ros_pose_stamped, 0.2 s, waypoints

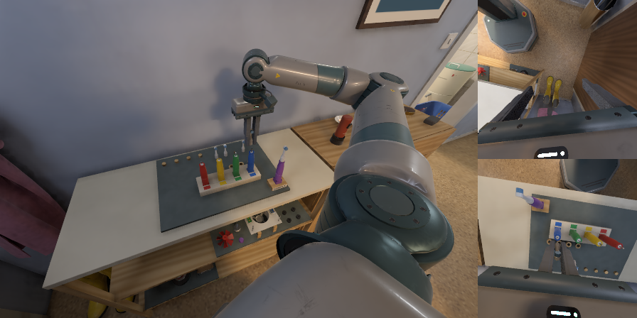R 459 -454 186, 1 0 -100, 40 92 0, 15. L 470 479 257, 0 0 -100, 0 100 0, 128. Base. Head -44 44. Camera 112 -57 604, 51 -50 -70, -70 -72 0
right_pose: {position: {x: 0.4590, y: -0.4541, z: 0.1861}, orientation: {x: 0.204, y: 0.979, z: -0.001, w: 0.007}}
right_gripper: {position: 0.0150}
left_pose: {position: {x: 0.4699, y: 0.4791, z: 0.2568}, orientation: {x: 0.000, y: -1.000, z: 0.000, w: 0.001}}
left_gripper: {position: 0.1280}
base: {forward: 0.0000, left: 0.0000, turn_left: 0.000}
head: {pan: -0.770, tilt: 0.769}

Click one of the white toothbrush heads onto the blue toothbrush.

right_pose: {position: {x: 0.4473, y: -0.4502, z: 0.1836}, orientation: {x: 0.209, y: 0.978, z: -0.001, w: 0.000}}
right_gripper: {position: 0.0000}
left_pose: {position: {x: 0.4702, y: 0.4789, z: 0.2569}, orientation: {x: 0.000, y: -1.000, z: 0.000, w: 0.000}}
base: {forward: 0.0002, left: 0.0008, turn_left: 0.001}
